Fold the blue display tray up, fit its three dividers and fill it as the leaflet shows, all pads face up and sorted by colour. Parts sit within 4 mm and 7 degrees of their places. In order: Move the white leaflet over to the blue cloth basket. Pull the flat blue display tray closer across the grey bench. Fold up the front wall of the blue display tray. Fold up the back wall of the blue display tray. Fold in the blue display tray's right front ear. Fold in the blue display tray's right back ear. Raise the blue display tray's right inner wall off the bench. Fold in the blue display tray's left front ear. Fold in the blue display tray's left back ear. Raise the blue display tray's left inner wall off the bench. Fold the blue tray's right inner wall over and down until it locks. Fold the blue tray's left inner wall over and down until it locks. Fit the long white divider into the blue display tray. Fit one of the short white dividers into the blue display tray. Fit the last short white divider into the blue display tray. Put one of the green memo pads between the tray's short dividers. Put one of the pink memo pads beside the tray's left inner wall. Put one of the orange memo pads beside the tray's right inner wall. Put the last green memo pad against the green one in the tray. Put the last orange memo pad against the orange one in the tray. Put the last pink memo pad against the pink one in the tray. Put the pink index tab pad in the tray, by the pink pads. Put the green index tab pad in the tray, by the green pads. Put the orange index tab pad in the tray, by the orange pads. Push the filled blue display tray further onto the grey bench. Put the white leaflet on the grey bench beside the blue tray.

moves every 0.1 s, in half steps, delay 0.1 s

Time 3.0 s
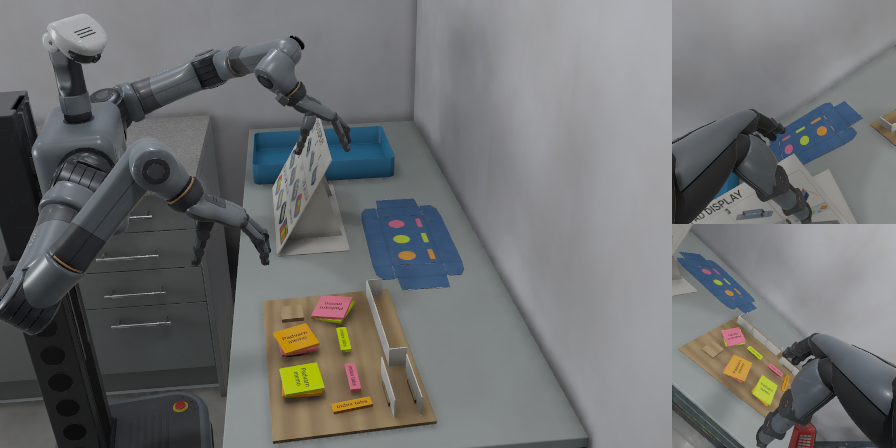C528 R447653510501600499598500522097t517487622i529606624m506607625r482607621e359666494 L486651634501600500403501478096t517513622i529394623m506393625r482393621e410620701

hold
E510501
E535505
E565509
E584512
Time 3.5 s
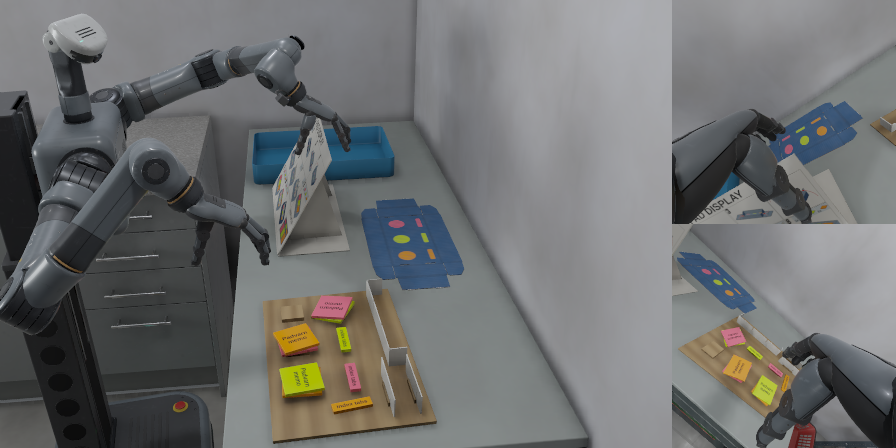C528 R447653510501600499598500522097t517487622i529606624m506607625r482607621e359666494 L486651634501600500403501478096t517513622i529394623m506393625r482393621e410620701

E582511
E558508
hold
hold
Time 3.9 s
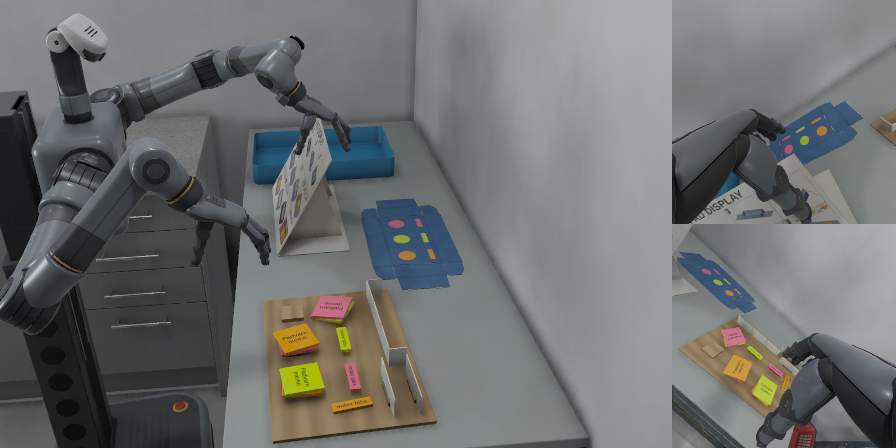C528 R447653510501600499598500522097t517487622i529606624m506607625r482607621e359666494 L486651634501600500403501478096t517513622i529394623m506393625r482393621e410620701

hold
hold
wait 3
R500494500 L500494500
R500482500e500482500 L500482500e500482500
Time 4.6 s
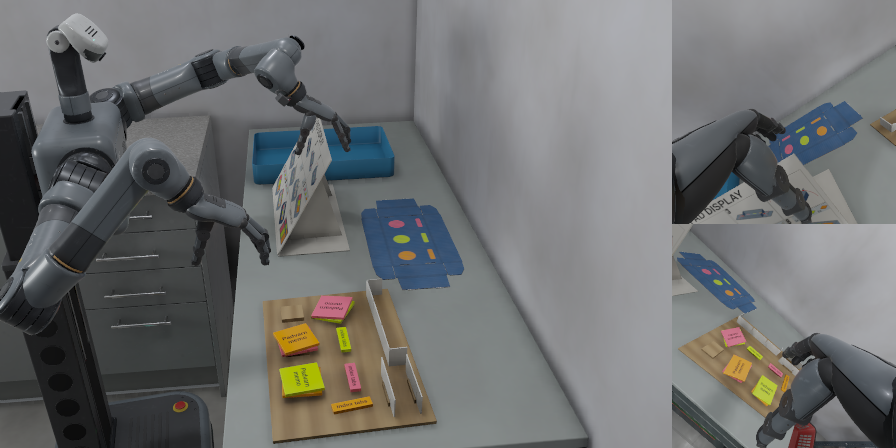C528 R447653510501600499598500522097t517487622i529606624m506607625r482607621e359665494 L486651634501600500403501478096t517513622i529394623m506393625r482393621e410619701

R500468500e498468500 L500468500e500466500
R498458500e500458500 L498458500e500458500
R498448502e504454498 L498448502e500456498
R500448502e504454498 L500448500e500454498
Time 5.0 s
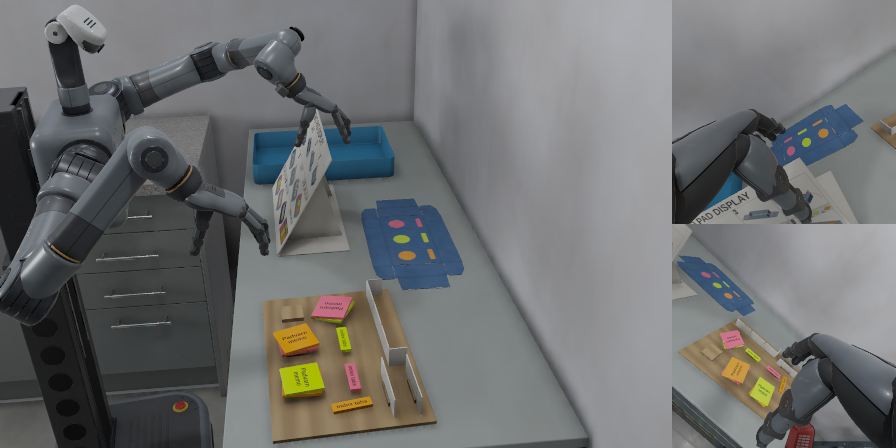C528 R447645510501600499598500522097t517487622i529606624m506607625r482607621e360657494 L486643634501600500403501478096t517513622i529394623m506393625r482393621e410611700

R500456500e502458500 L500458500e500458500
R500462498e498460500 L500462500e500460502
R500462500e498460500 L500462500e500460500
R500460500e500460500 L500460500e500460500
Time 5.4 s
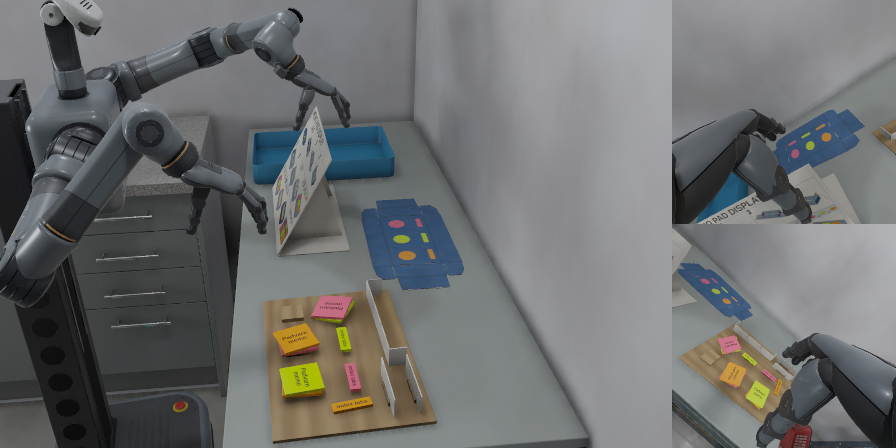C528 R447635510500600499598500522097t517487622i529606624m506607625r482607621e360647494 L487633634501600500403501478096t517513622i529394623m506393625r482393621e410601700

R500458500e500460500 L500460502e500460500
R500460500e500460500 L500460502e500460500
R500460500e500462500 L500460500e500460500
R500462500e500462500 L498460500e500462500
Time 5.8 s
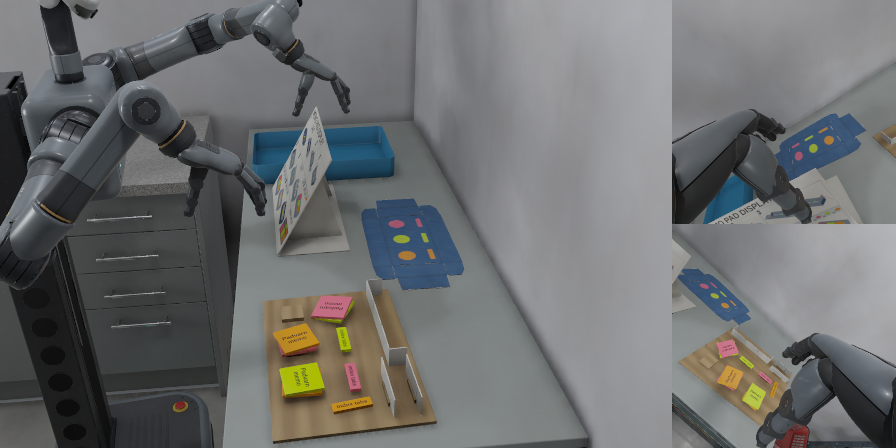C528 R447626510501600499598500522097t517487622i529606624m506607625r482607621e360638494 L487624635501600500403501478096t517513622i529394623m506393625r482393621e410592700

R498468500e498466502 L498466500e500464502
R498478502e494472503 L500480500e502472502
hold
hold
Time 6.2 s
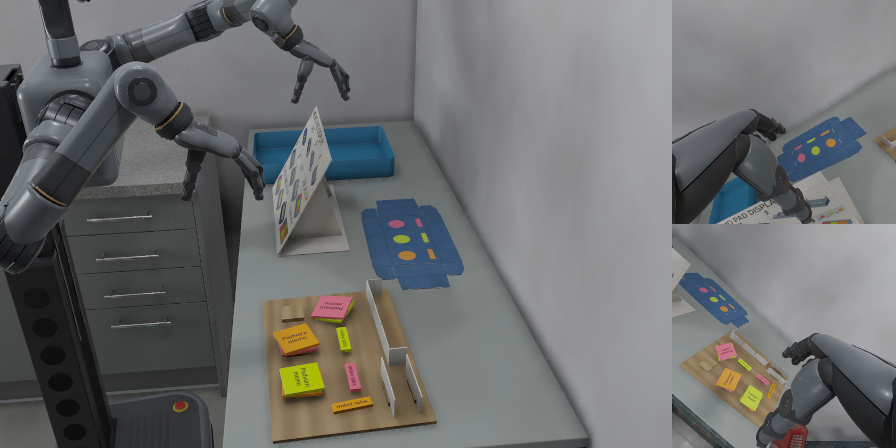C528 R447620510501600499598500522097t517487622i529606624m506607625r482607621e359633494 L486618634501600500403501478096t517513622i529394623m506393625r482393621e410587701

hold
hold
hold
B502500498
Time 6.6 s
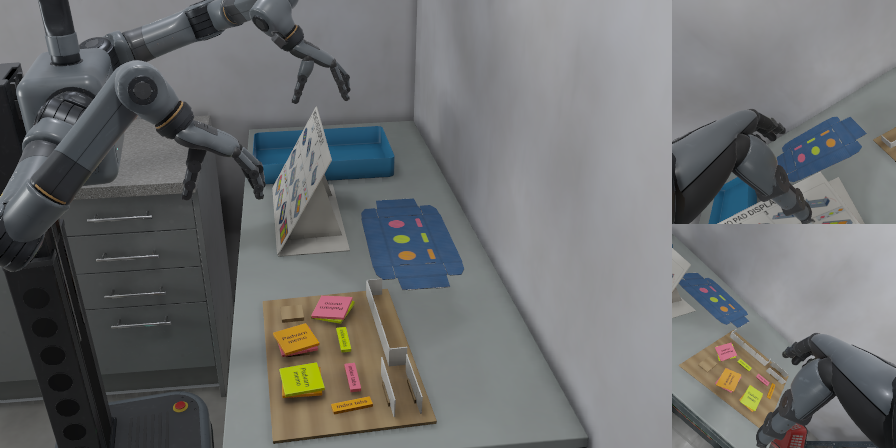C528 R447620510500600499598500522097t517487622i529606623m506607625r482607621e359633494 L487618634500600500403500478096t517513622i529394623m506393625r482393621e410587701

B512500487
R502500500 B527499471
L510504499 B538499458
R516506495 B539498458
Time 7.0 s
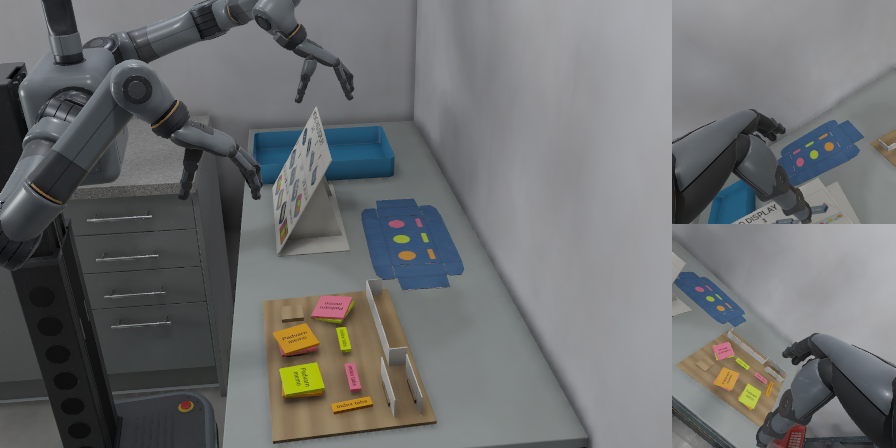C528 R447619506501600499599499516097t517487622i529606624m506607625r482607621e360633495 L493617627501600500401501483096t517513622i529394623m506393625r482393621e427587697

B529499469
B513500487
R478492505
R470490509 L468484507
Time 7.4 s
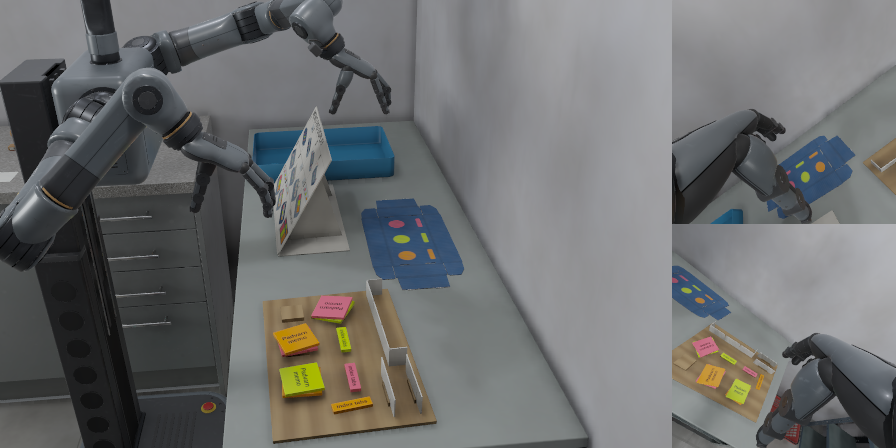C528 R453621498499600500600501509097t517487622i529606623m506607625r482607621e360633495 L509620616499600500400499491096t517513622i529394623m506393625r482393621e439587693

hold
hold
hold
hold
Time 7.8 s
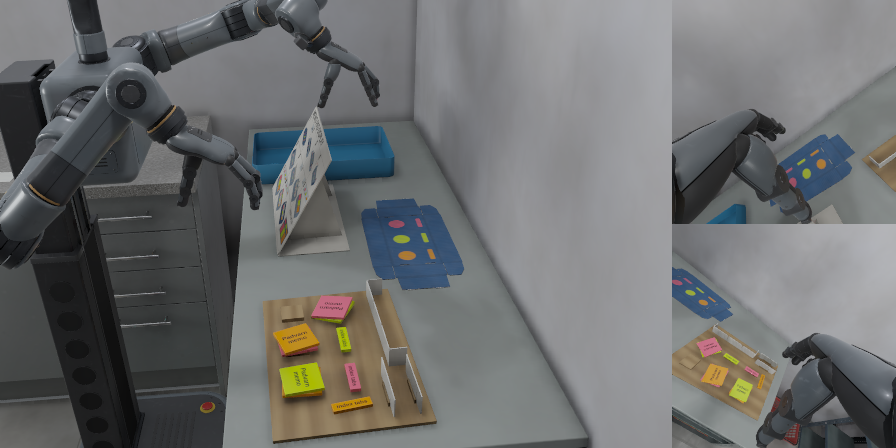C528 R449620500501600499600499509097t517487622i529606623m506607625r482607621e361633495 L504617618501600500400501490096t517513622i529394623m506393625r482393621e438587693

hold
hold
hold
hold
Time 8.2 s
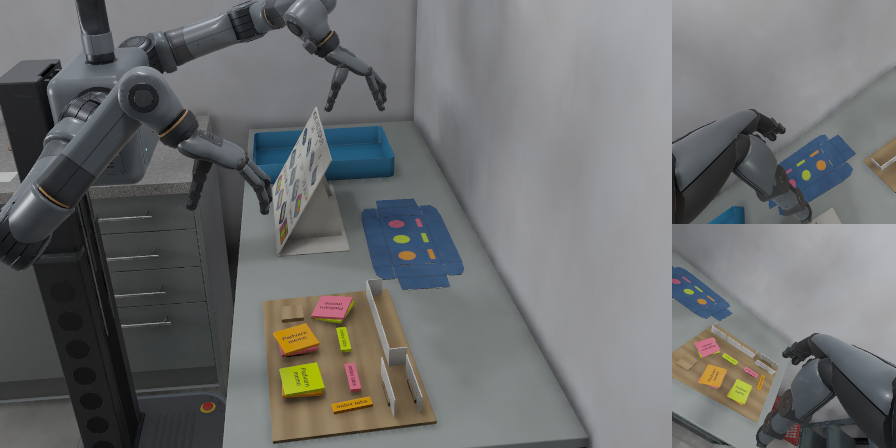C528 R450620500501600499600500509097t517487622i529606623m506607625r482607621e361633495 L505618618501600500400501490096t517513622i529394623m506393625r482393621e438587693

L506504498498500500500
L506506496494500502500
L500504494488498504500e498500506
L492500492482496505500
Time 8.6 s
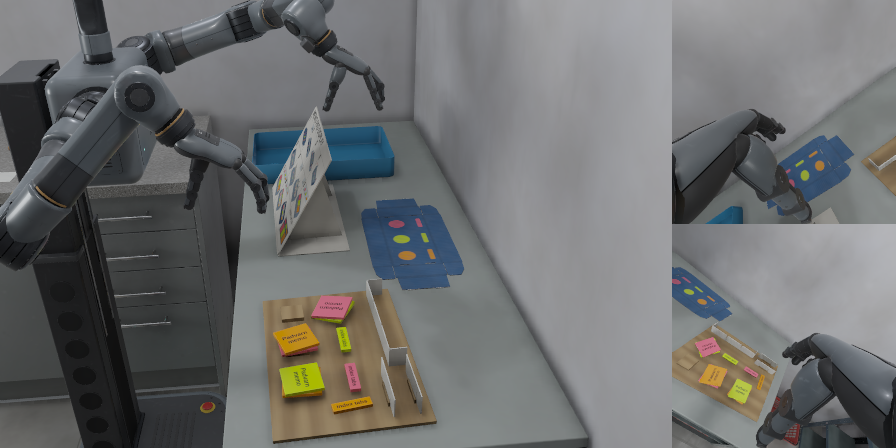C528 R451621499500600499600500509097t517487622i529606623m506607625r482607621e361633495 L506619616500600497400499490096t517513622i529394623m506393625r482393621e438587694

L490498490476496505500e495502518
L492500486468496507500e493502524
L493498482460492509500e491504528
L493492480454488513500e489506530
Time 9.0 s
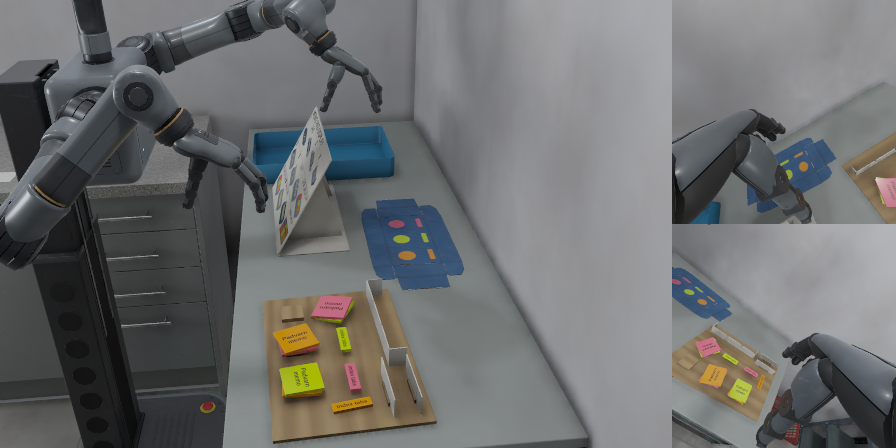C528 R450620499501600499600499509097t517487622i529606623m506607625r482607621e361633495 L503618613496597476401492488096t517513622i529394623m506393625r482393621e437588699

L487484474449486518500e489504528
L475476463443484524500e491510526
L467466453437480530500e493512522
L466456451433478536500e493510520
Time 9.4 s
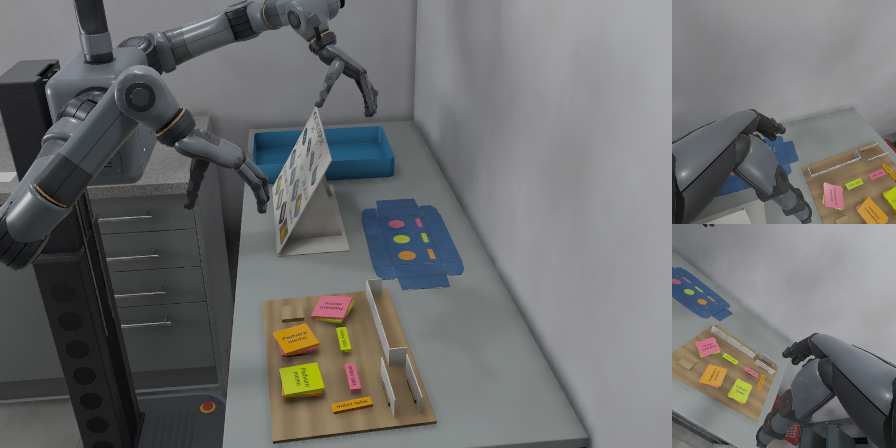C528 R450620500500600499600500509097t517487622i529606623m506607625r482607621e361633495 L499614604487578439406471484096t517513622i529394623m506393625r482393621e435590704

L473444455429474544500e491516524
L479434465424470552500e491516524
L489424476422466560500e489516526
L500416492420464568500e489516524
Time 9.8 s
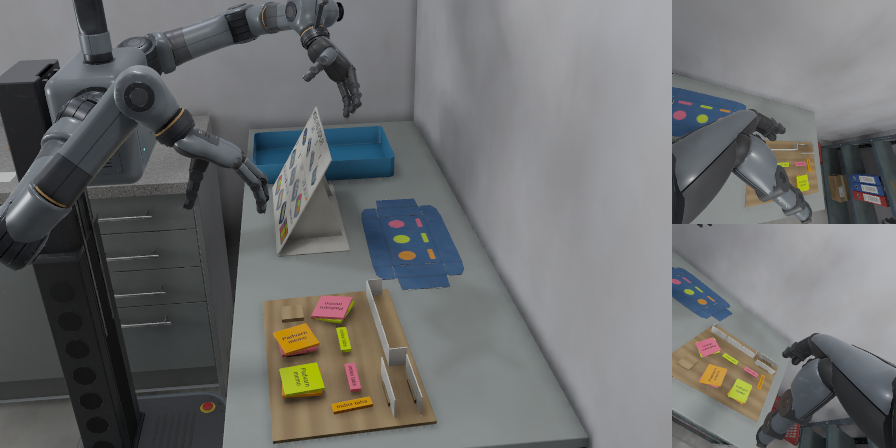C528 R450620499500600499600500509097t517487622i529606623m506607625r482607621e361633495 L494599594485528405426433492096t517513622i529394623m506393625r482393621e433592709

L514412508418462575500e487518526
L531418523416462581500e485518528
L547426543415460589500e485516526
L560442560415460597500e483520529
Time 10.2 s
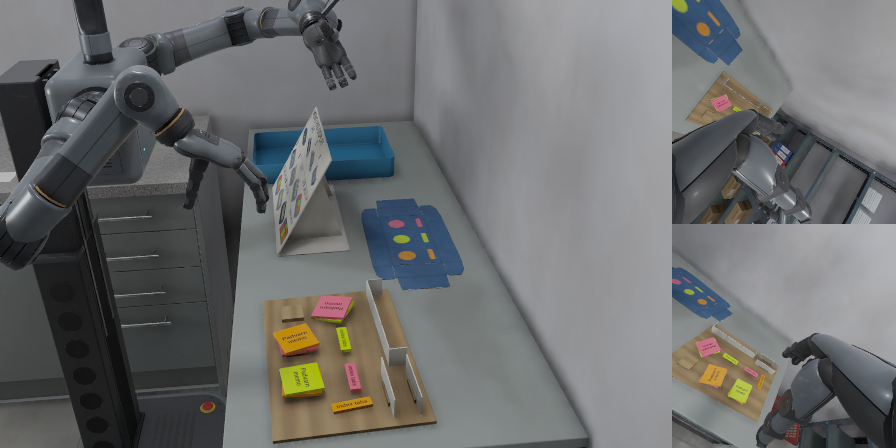C528 R450620499501600499600500509097t517487622i529606623m506607625r482607621e361633495 L499578597517466407473408529096t517513622i529394623m506393625r482393621e429595715

L572462578415460601500e483518527
L574484580415462605500
L545500529415478613500
L511510472414498619500
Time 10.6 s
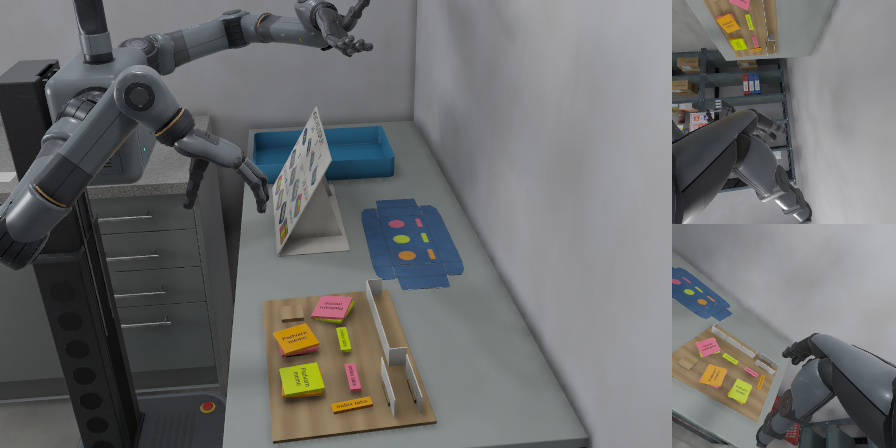C528 R450620500501600499600500509097t517487622i529606623m506607625r482607621e361633495 L516571613574455450521444580096t517513622i529394623m506393625r482393621e427599718

L494518444416508621500
L503506478419498614500
L515492530427484606500
L514494556433478602500e487498518
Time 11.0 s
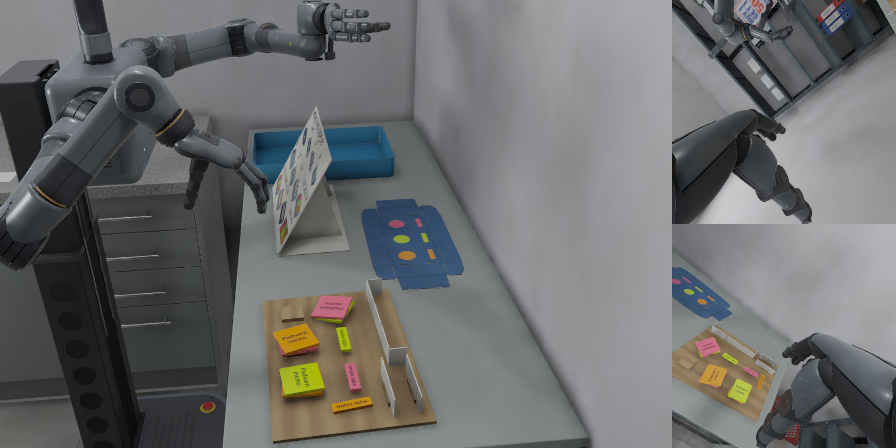C528 R450621499500600499600500509097t517487622i529606623m506607625r482607621e361633495 L518574608593507464533530590096t517513622i529394623m506393625r482393621e430602716

L502506558437480602500e483496523
R500500504 L489522544443482600500
L483534531449480598500
R500502496 L495566548467470591500
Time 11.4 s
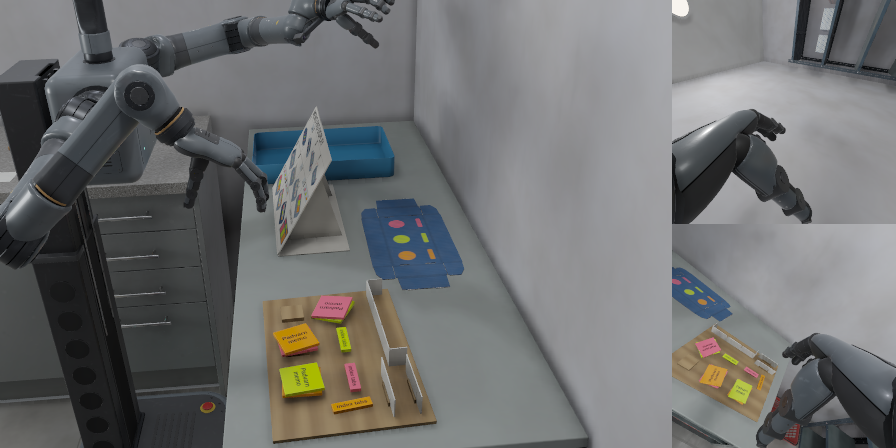C528 R450620500501600499600500509097t517487622i529606623m506607625r482607621e361633495 L517579619572557461477573564096t517513622i529394623m506393625r482393621e426601720

L511604584488460582500e477498525
L505620606500458576500e475508527
L489618608504460572500e475506525
L471610601508462568500e477504523
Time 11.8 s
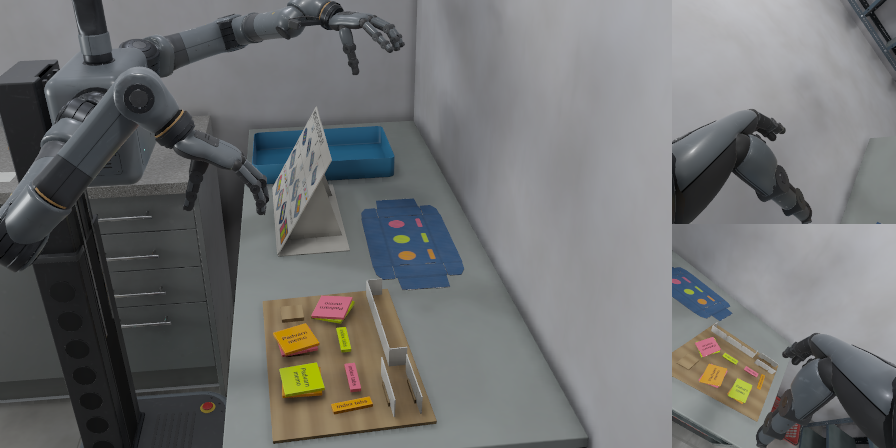C528 R450621499500600499600500509097t517487622i529606623m506607625r482607621e361633495 L516603638536588470422546541096t517513622i529394623m506393625r482393621e420602726

L457598587510464564500e477500521
L448584578510468560500e480498517
L442574572512472556500e482502515
L440562564512476550500
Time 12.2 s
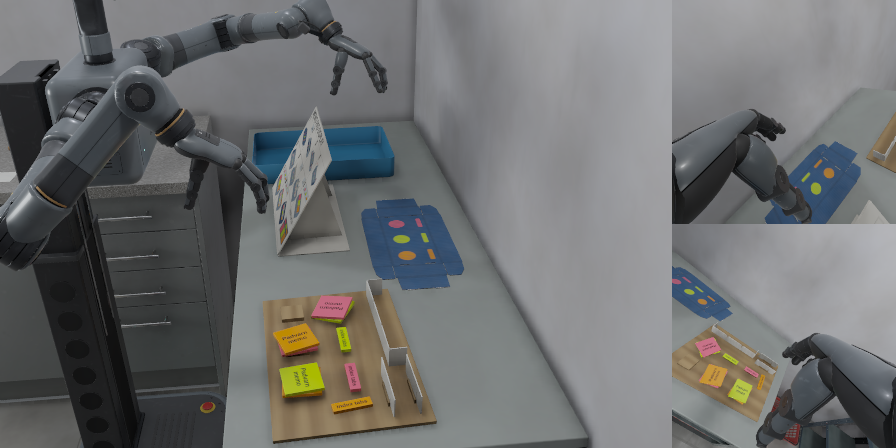C528 R450620499501600499600500509097t517487622i529606623m506607625r482607621e361633495 L505624657497598479402501519096t517513622i529394623m506393625r482393621e415602731

L442552562511480544500
L456540569515482534500e482500513
L470532577521484525500e488504508
L478524571521488521500e488504508
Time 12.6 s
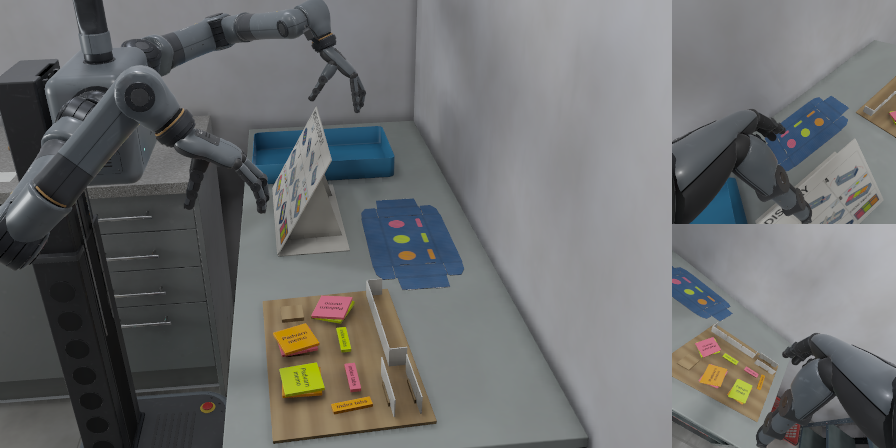C528 R450620500500600499600500509097t517487622i529606623m506607625r482607621e361633495 L493635672471595486404471501096t517513622i529394623m506393625r482393621e411602734

L482518559516492516500e490500506
L483514547512494512500e490500506
L487510532510494510500e496500502
L493504518
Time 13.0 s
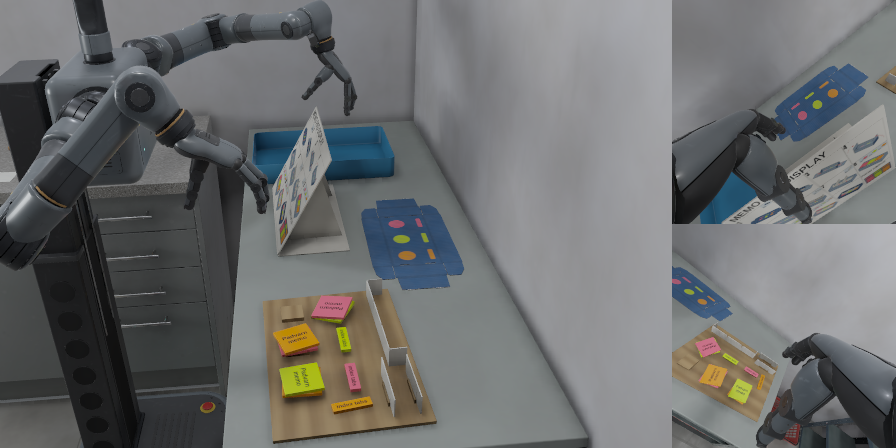C528 R450620500500600499600500509097t517487622i529606623m506607625r482607621e361633495 L488639685461592494409461491096t517513622i529394623m506393625r482393621e409602735

L498500508502500502500
hold
hold
hold
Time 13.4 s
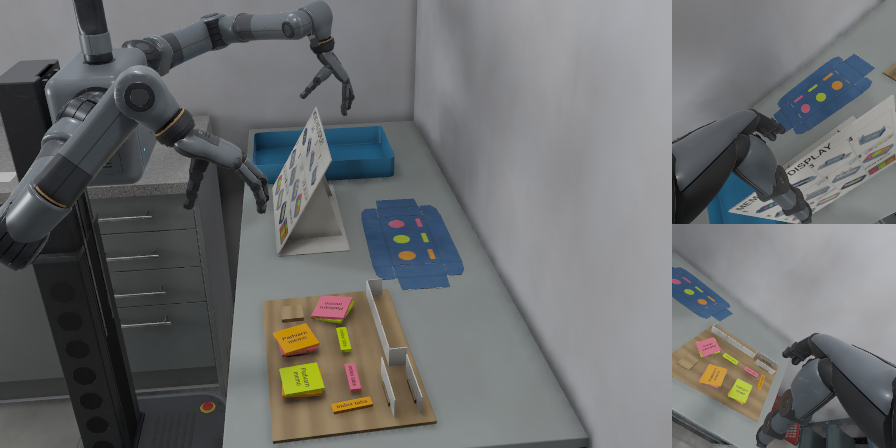C528 R450620499500600499600500509097t517487622i529606623m506607625r482607621e361633495 L488639686459591495409459490096t517513622i529394623m506393625r482393621e409602735

L492528500t500499500i500501500m500502500r500502500
L482556501502498502500t500493502i499507501m500507500r501507500
L482562503500498504500t500489501i499511501m500512500r501512500
L488554500500500504500t500486501i499514501m500512500r501512500
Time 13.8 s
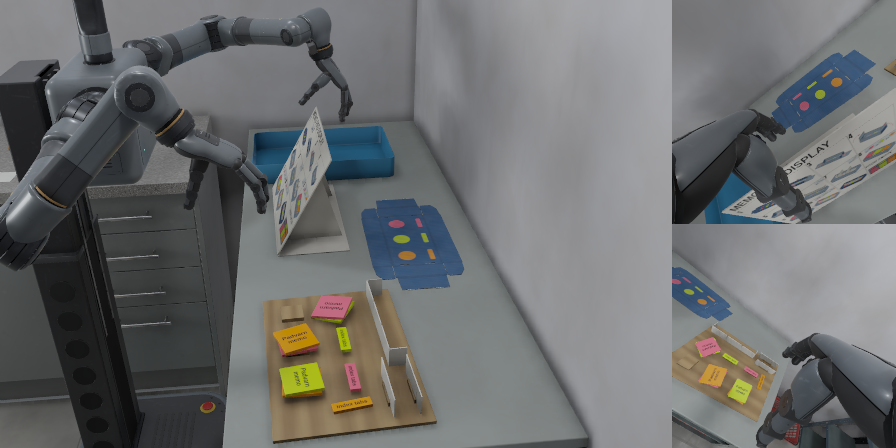C528 R450620499500600499600500509097t517487622i529606623m506607625r482607621e361633495 L485647686459591495410458489094t517509623i529399624m506398625r482398621e407605736

L490552498500500504500t500487500i499513500m500512500r501512500
L492552498498500504500t500488500i499512500m500512500r501512500
L490552498498500506500t500487500i499511500m500512500r501512500
L490546500t500494500i500505500m500510500r501506500
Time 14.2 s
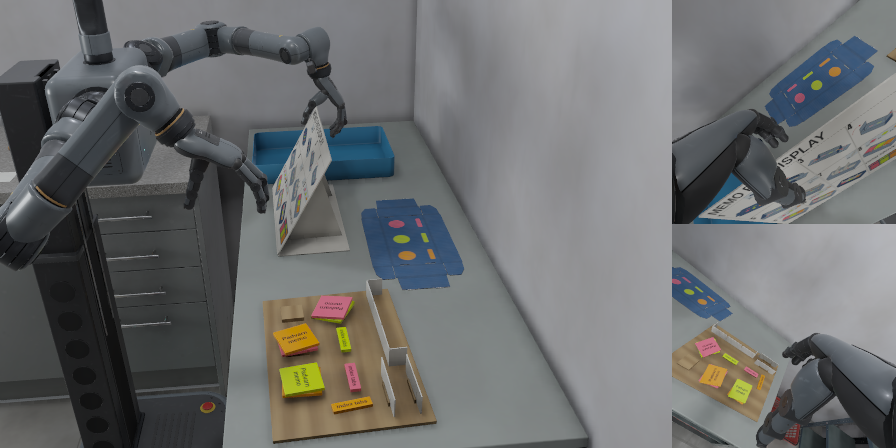C528 R450620499500600499600500509097t517487622i529606623m506607625r482607621e361633495 L483658686455589495411455489062t517493624i527415625m506413625r484414621e406609737

L494528500500500502500t500496500i500505500m500505500r500505500
L498508500t500501500i500501500m500500499r500503500
Lt500494500i500505500m500501500
Lt500499500i500501500
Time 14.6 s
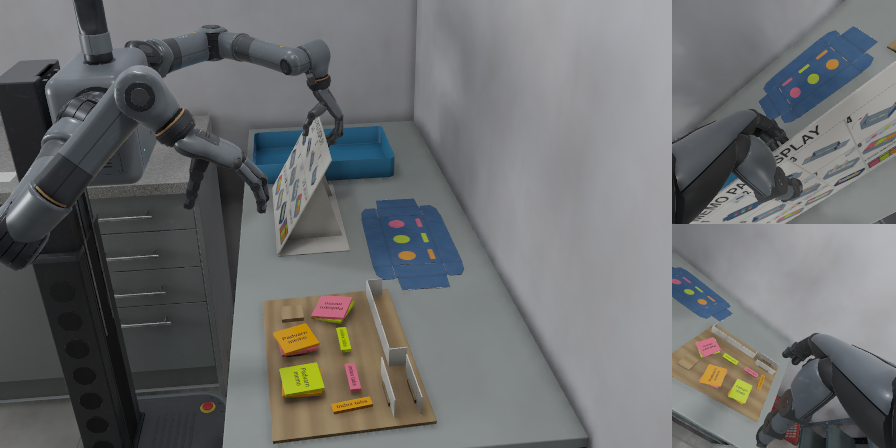C528 R450620500500600499600500509097t517487622i529606623m506607625r482607621e361633495 L482663686454589495412454489051t517488624i526421625m506420624r484420621e406610737

Lt500497500i500502500r500504500
Li500502500m500502500r500502500
Lt500496500i500505500m500505500r500505500
Lt500496500i499505500m500505500r500505500
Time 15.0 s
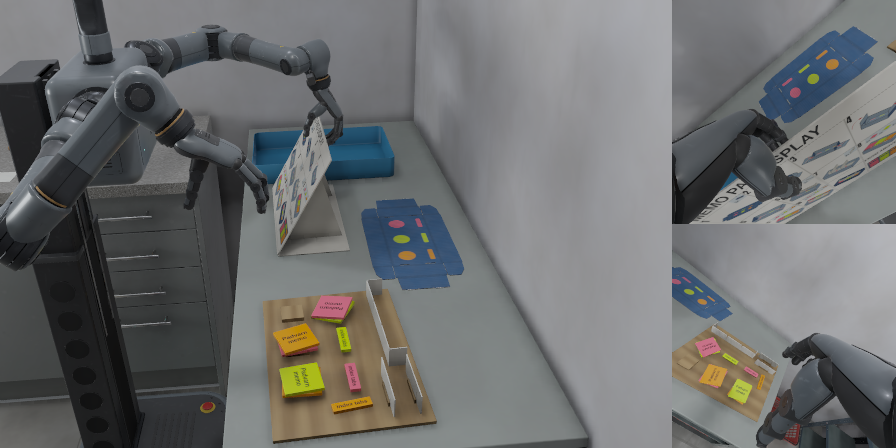C528 R450620500500600499600500509097t517487622i529606623m506607625r482607621e361633495 L482663686454589495412454489045t517484624i526424625m506422625r485423621e406610737

Lt500496500i499505500m500505500r500505500
Lt500496500i499505500m500505500r500505500
Lt499496500i499506500m500505500r500505500
Lt499496500i499506500m500505500r500505500
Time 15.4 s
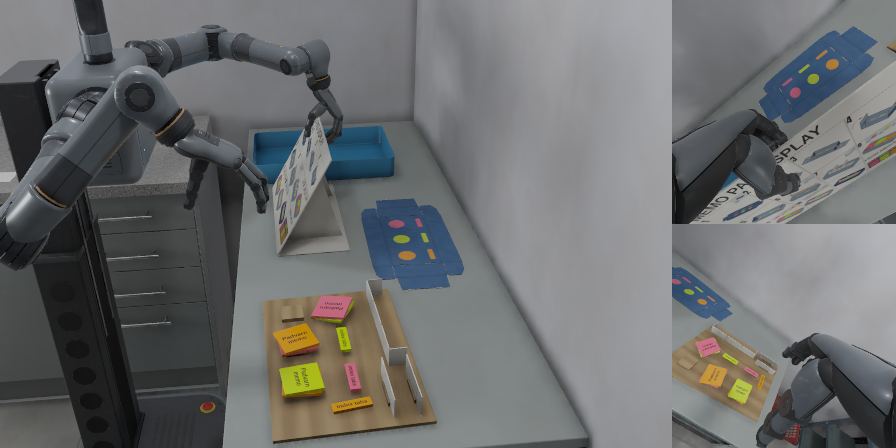C528 R450620500500600499600500509097t517487622i529606623m506607625r482607621e361633495 L482663686454589495412454489033t517479624i526430625m506428625r485430621e406610737

Lt500495500i499506500m500505500r500505500
Lt500495500i499506500m500505500r500505500
Lt500495500i499506500m500505500r500505500
Lt500495500i499506500m500505500r500505500
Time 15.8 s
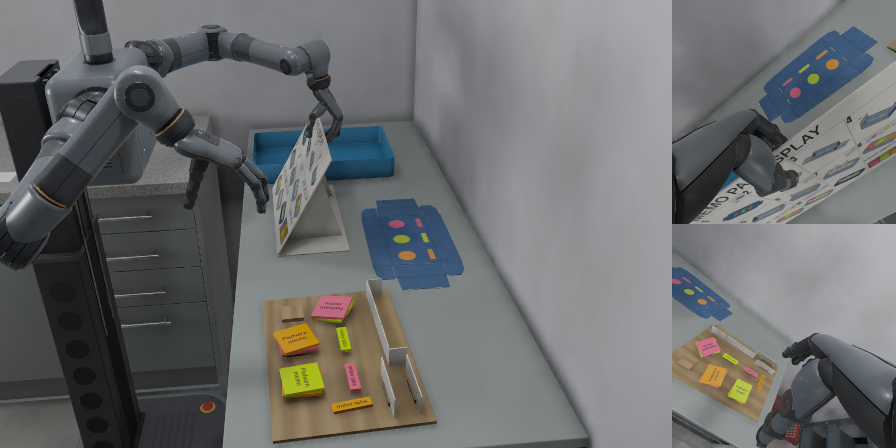C528 R450620500500600499600500509097t517487622i529606623m506607625r482607621e361633495 L482663686454589495412454489021t517474624i525438625m506435625r486436621e406610737

Lt500495500i499506500m500505500r500506500
L500500500t500495500i500501499m500505500r500506500
Lt500495500i500500499m500505500r501506500
Lt500495500m500505500r501506500
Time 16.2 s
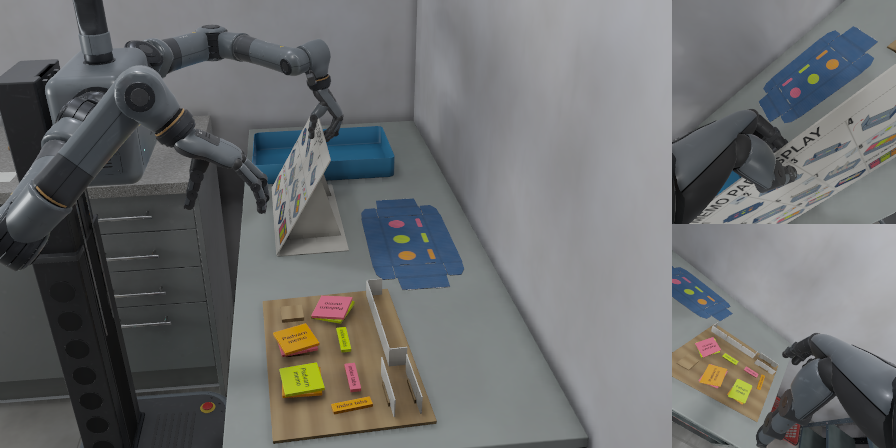C528 R450620500500600499600500509097t517487622i529606623m506607625r482607621e361633495 L482663686454589495412454489010t517468624i524442625m506441625r486442621e406610737

Lt500494500m500505500r500500499
Lt500494500m500505500r500499499
Lt500494500m500504500
Lt500497499i500501500m500502499
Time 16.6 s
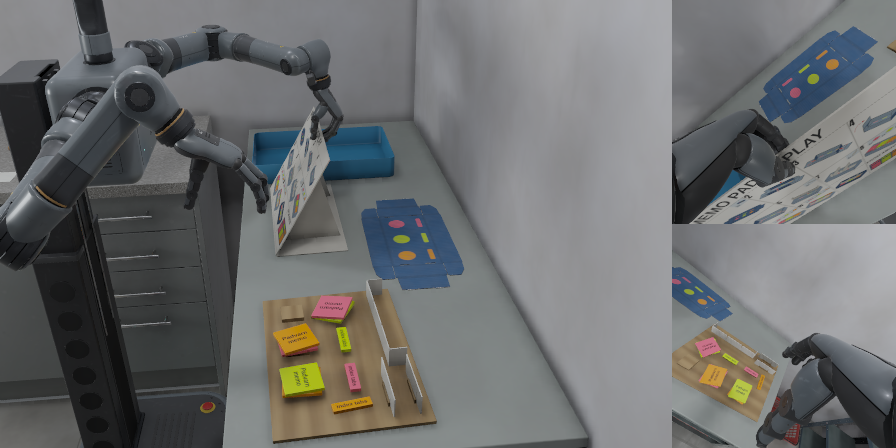C528 R450620500500600499600500509097t517487622i529606623m506607625r482607621e361633495 L482663686454589494412454489002t517462624i525442624m506446625r487444621e406610737

Lt501490496i500505498m500504497r500501500
Lt502483493i499509497m500506497r500502499
Lt503480491i499510496m500507496
Lm500508496r500502499
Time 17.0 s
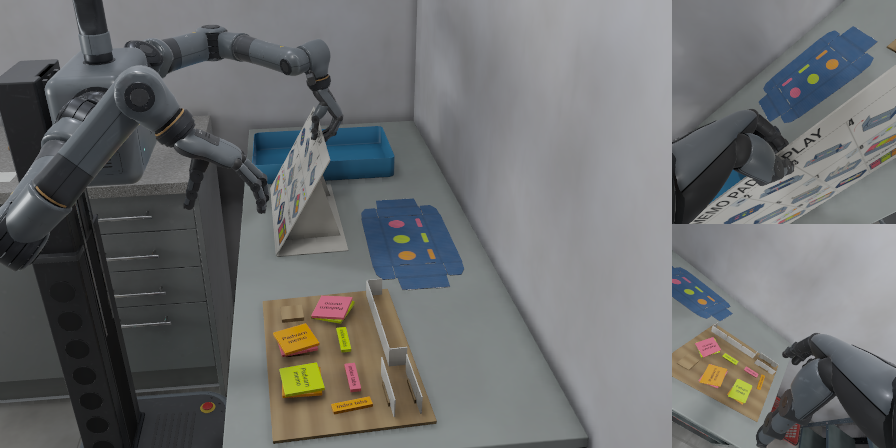C528 R450620500500600499600500509097t517487622i529606623m506607625r482607621e361633495 L482663686454589495412454489000t517459623i524445623m506445625r487444620e406610737

Lt503482493m500509496
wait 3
L474488497502500488500
L446476494503500478500
L432470494503498474500
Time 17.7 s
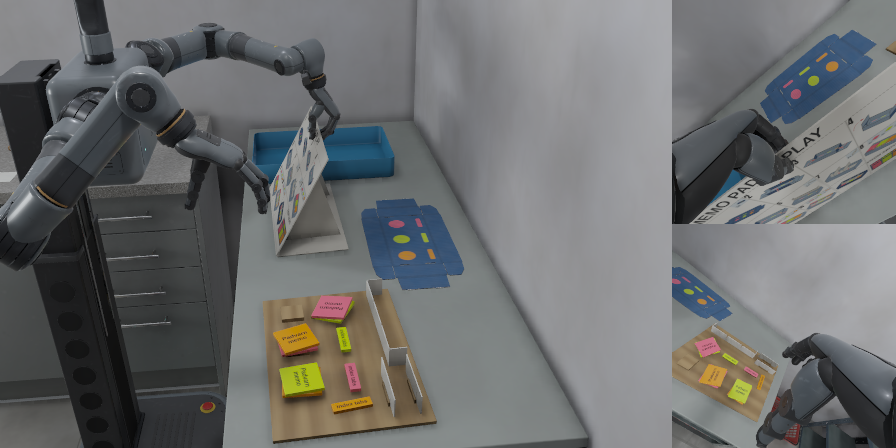C528 R451621500500600499600500509097t517487622i529606623m506607625r482607621e361633495 L477661685462592496408461489000t517460623i524445623m506446625r487445620e399607740

R496498500 L434466494503498474500
R498498500 L450454494503500480500
L470440493502500486500
L492426496502500492500
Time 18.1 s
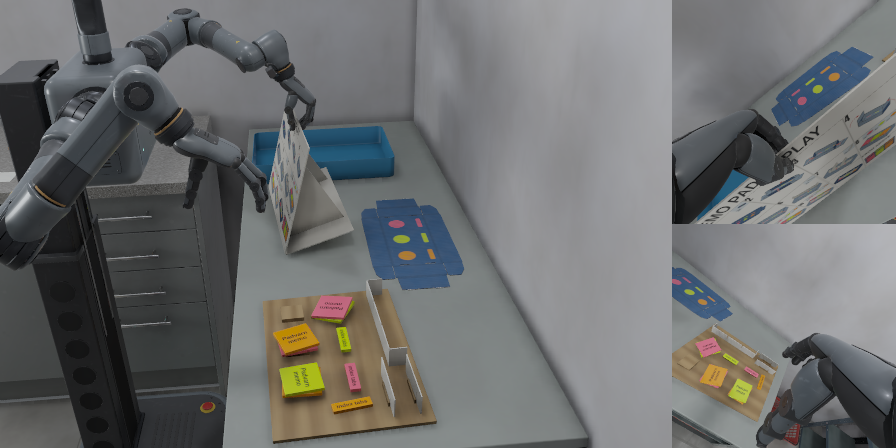C528 R450620500501600499600500509097t517487622i529606623m506607625r482607621e361633495 L466652684478597497403478488000t517460623i524445623m506446625r487446620e385598744

L506416502500500496500
L510412512
L509420528500502500500
L502444556
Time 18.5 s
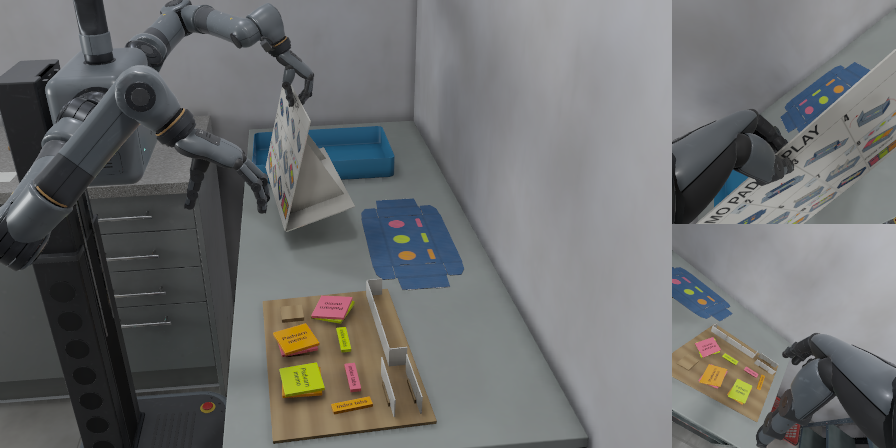C528 R450620500500600499600500509097t517487622i529606623m506607625r482607621e361633495 L468634687480598498403480488000t517459623i524445623m506446625r487446620e383592743

L495472582
L491488596
L489494600
R500500500 L489498598
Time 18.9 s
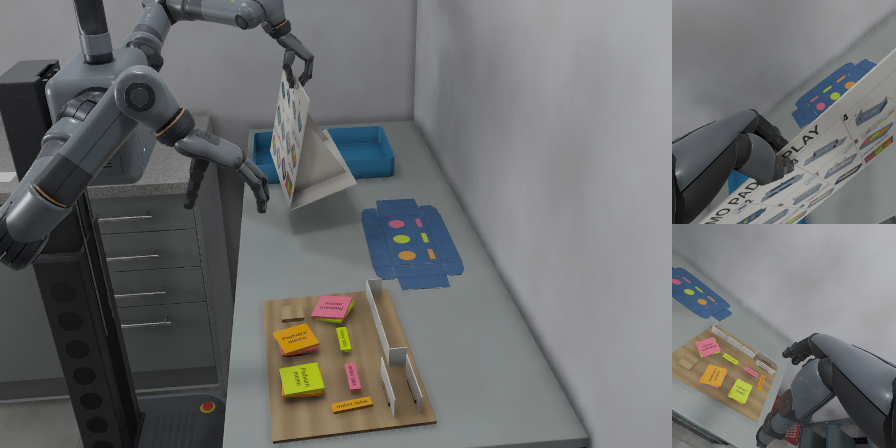C528 R450620500500600499600500509097t517487622i529606623m506607625r482607621e361633495 L466630707480598498403480489000t517459623i524445623m506446625r487446620e369584742

L491498596
R500500498 L493498594
L493498594502502500500
L491498598
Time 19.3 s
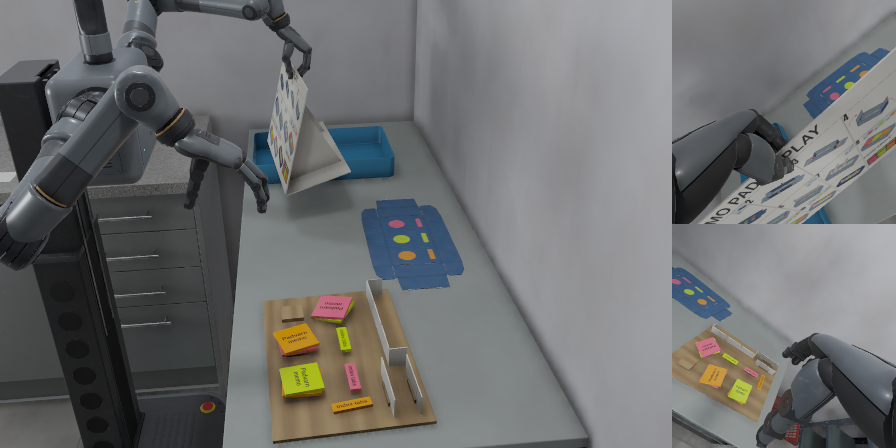C528 R450620499500600499600500509097t517487622i529606623m506607625r482607621e361633495 L464630728480598498403480489000t517459623i524445623m506446625r487446620e361579739

L489498598
L489498596
L491498596500500500500
L491496596
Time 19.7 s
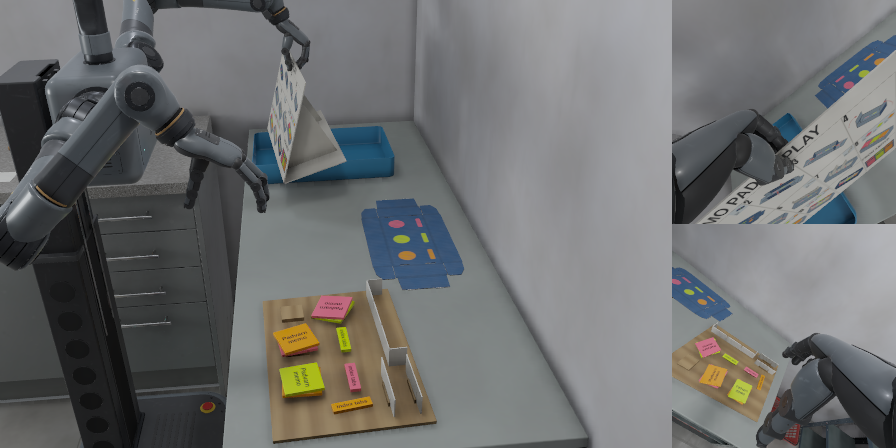C528 R450620500501600499600500509097t517487622i529606623m506607625r482607621e361633495 L462630750480598498403480490000t517459623i524444624m506446625r487446620e359578739

L491496596
L491498596t501483493
L489500594500502500500
L483500589
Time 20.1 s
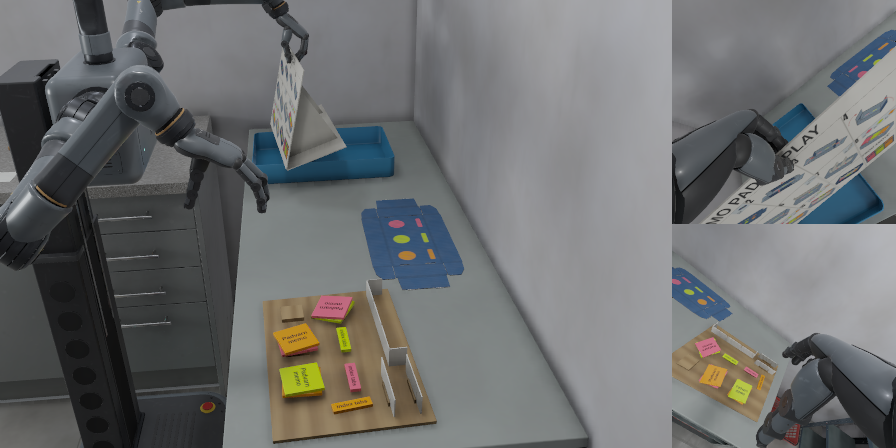C528 R450620500501600499600500509097t517487622i529606623m506607625r482607621e361633495 L460630771480598498403480490000t517459623i524445624m506446625r487446620e363581740

L472506575
L457514543502500500500
L448518514
L462522499
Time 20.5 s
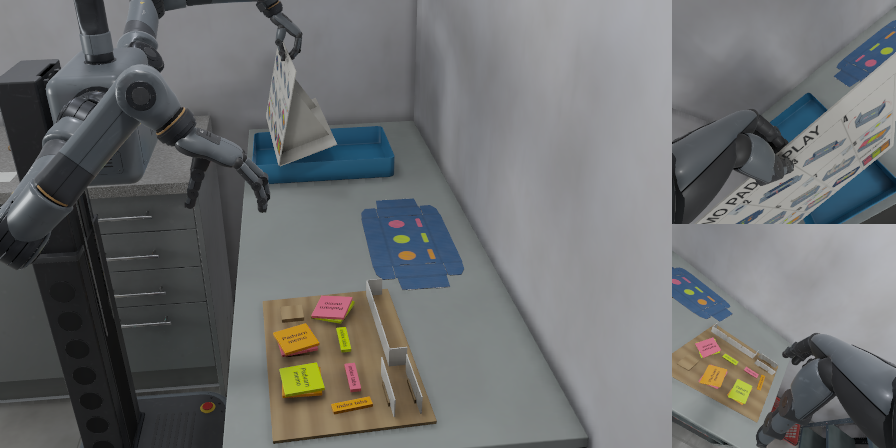C528 R450620500500600499600500509097t517487622i529606623m506607625r482607621e361633495 L452634782480598498403480491000t517459623i524445624m506446625r487446620e360579739

L488524496500500502500
L514526500498500508500
L532526505498500514500
L546522507499500518500
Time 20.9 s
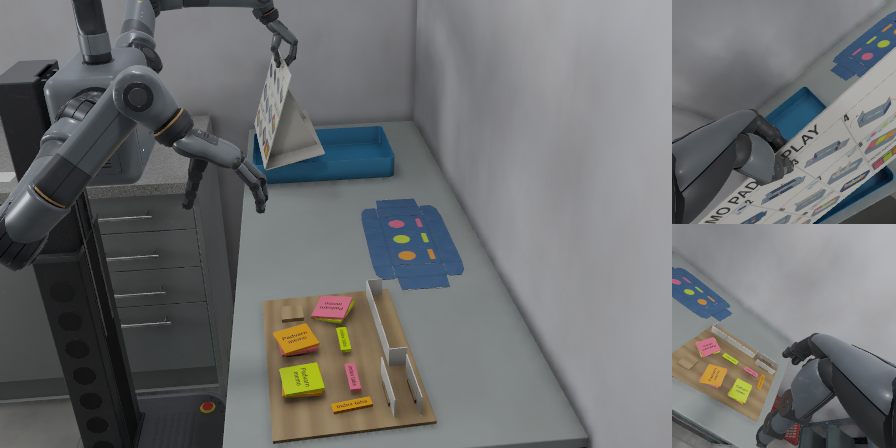C528 R450620499501600499600500509097t517487622i529606623m506607625r482607621e361633495 L453639782474597498404474491000t517459623i524444624m506446625r487446620e364583741

L552518504499500520500
L548516503499500520500e580550512
L544516501501500518500
L544514501501500518500
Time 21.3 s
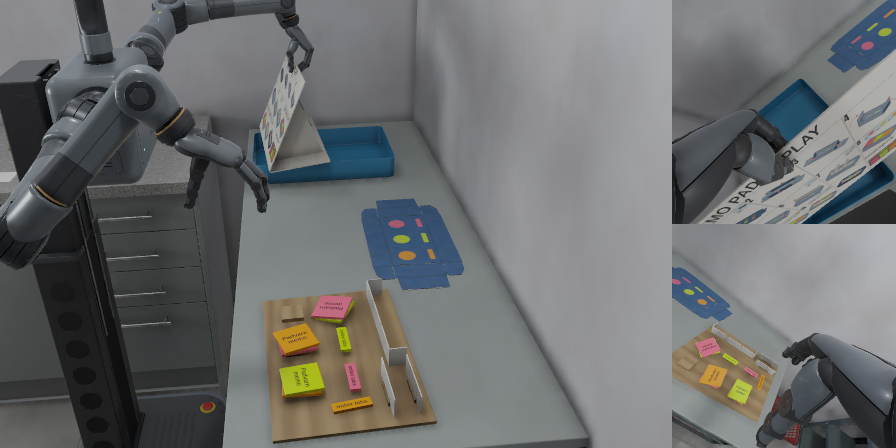C528 R450620500501600499600500509097t517487622i529606623m506607625r482607621e361633495 L463643784461592496409461491000t517459623i524445623m506446625r487446620e381594744

L540518503499500518500
L524510501t502483493m500509495
L508502500502500504500
L496498500
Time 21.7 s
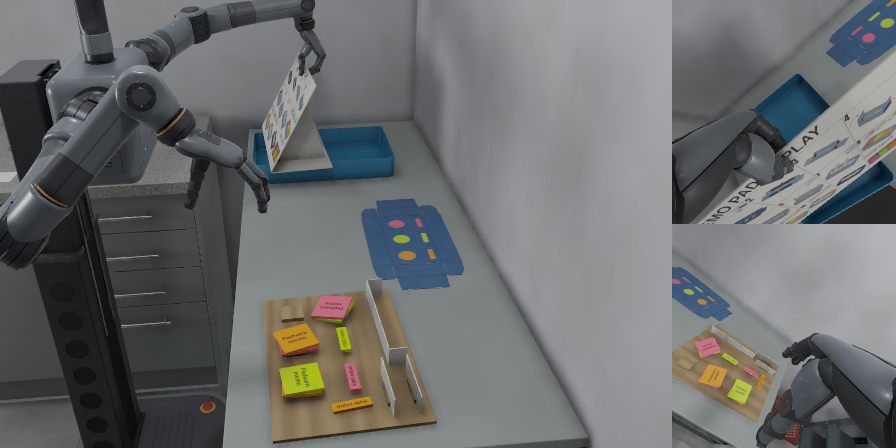C528 R451620500500600499600500509097t517487622i529606623m506607625r482607621e361633495 L469646784453588496412453491000t517459623i524445623m506446625r487446620e392599742

hold
Lt502487495i500506497m500507496
Lt500496499i500502499m500502499
Lt500501500i500499500m500499500r500499500
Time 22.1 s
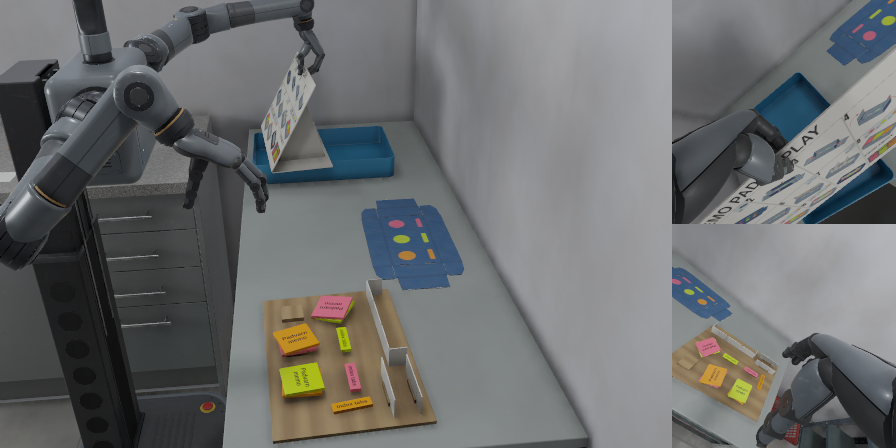C528 R450620500501600499600500509097t517487622i529606623m506607625r482607621e361633495 L468646784453588496412453491000t517460623i524444623m506446625r487446620e392599742

L502500498t500501500i500499500m500499500r500498500
Lt500502500i500498500m500498500r500497500
Lt500502500i500498500m500498500r500497500
Lt500506500i501494501m500493500r499494500
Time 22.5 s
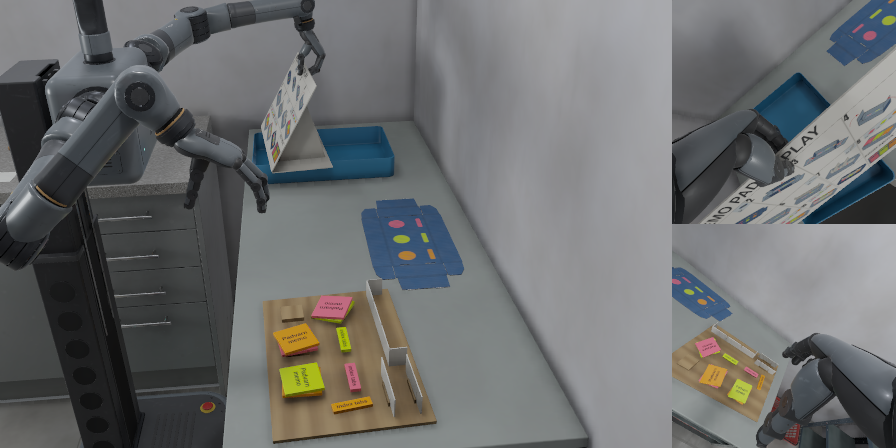C528 R450620500501600499600500509097t517487622i529606623m506607625r482607621e361633495 L468646784453588496412453491003t516462623i525442623m506443625r486443620e392599742

L500500500t500512500i501488501m500488499r499490501
Lt500512500i501488501m500489500r499490501
Li501493500m500493500r499493501
Li500499500
